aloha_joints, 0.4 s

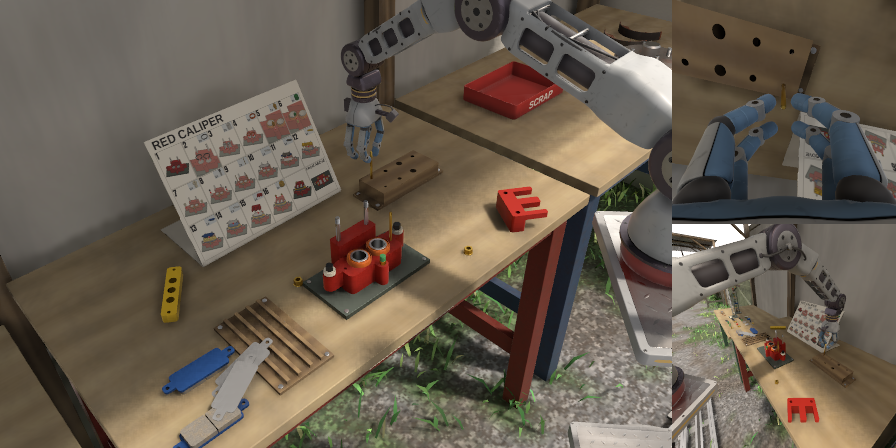R joints 40 65 60 0 54 -103, 756 -471 934, 1 0 -100, 45 89 0, 16, tips 18 -16 147, 18 16 147, -18 17 147, -18 -16 147. Torso joints 548. Base. Camera 626 873 1752, 12 -78 -61, -99 -12 -5
[0.699, 1.136, 1.053, 0.002, 0.948, -1.804, 0.13, 0.018, -0.016, 0.147, 0.018, 0.016, 0.147, -0.018, 0.017, 0.147, -0.018, -0.016, 0.147, 0.548, 0.000, 0.000, 0.000]

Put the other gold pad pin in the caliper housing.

[0.699, 1.136, 1.054, 0.003, 0.947, -1.804, 0.01, 0.018, -0.006, 0.147, 0.018, 0.009, 0.147, -0.018, 0.006, 0.147, -0.018, -0.007, 0.147, 0.548, 0.000, 0.000, 0.000]
